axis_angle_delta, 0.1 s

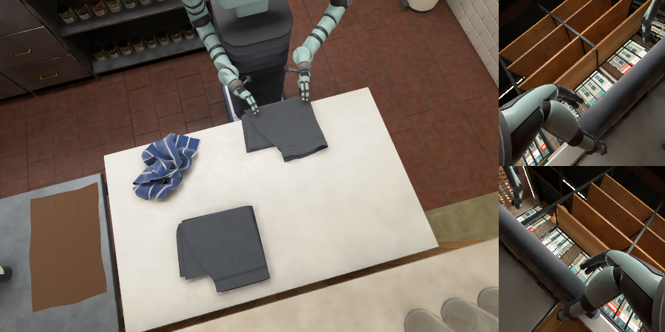R 415 -102 857, 81 21 -54, 52 14 84, 72, tips 13 -3 105, 18 82 105, 3 82 105. L 414 115 857, 81 -20 -55, -53 13 -84, 72, tips 13 3 105, 18 -82 106, 3 -81 105. Base. Camera 967 -224 1943, -28 4 -96, 25 97 -4

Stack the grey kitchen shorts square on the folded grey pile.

right position: 0.3 0.1 0.1; gripper: 7.2; thumb: 0.0 0.0 0.0; index: 0.0 -0.1 0.0; middle: 0.0 0.0 0.0
left position: 0.3 -0.1 0.1; gripper: 7.2; thumb: 0.0 0.0 0.0; index: 0.0 0.1 0.0; middle: 0.0 0.0 0.0
base: 0.0 0.0 0.0
